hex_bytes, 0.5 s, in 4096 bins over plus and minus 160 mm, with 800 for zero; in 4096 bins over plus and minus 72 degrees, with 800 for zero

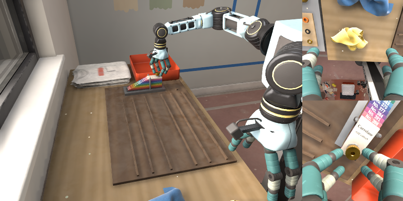R 43 522 1117, 0 100 0, -72 0 70, 31, tips 19 -24 131, 19 24 131, -19 23 131, -19 -23 131. L 216 362 313, 0 100 0, -25 0 97, 112, tips 19 66 131, 19 -66 131, -19 -66 131, -19 66 131. Base. Camera 1434, -1 54 84, 100 1 0

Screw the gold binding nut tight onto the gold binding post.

8648CE80C7FB80616EB83800800800800800800800800800800800800800800800800800800000800800800800800800800800800800800800800800800
